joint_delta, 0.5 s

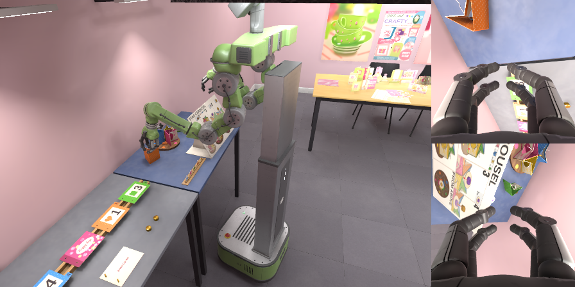R joints -2 -29 71 107 106 164 74, 457 -177 362, 51 4 -86, 70 56 45, 24, tips 18 -20 147, 18 20 146, -18 20 146, -18 -20 146. L joints 22 -13 52 81 133 130 109, 498 365 184, 26 10 -96, -97 5 -25, 12, tips 18 14 147, 18 -14 146, -18 -14 146, -18 14 147. Torso joints 835. Base. Camera -498 1164 952, 48 -70 -53, -84 -54 -4

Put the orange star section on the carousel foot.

R500500500499500500500501t500500499i500500500m500500500r500499500 L500500500500501499500501t500500500i500500500m500500500r500500500 B502504489
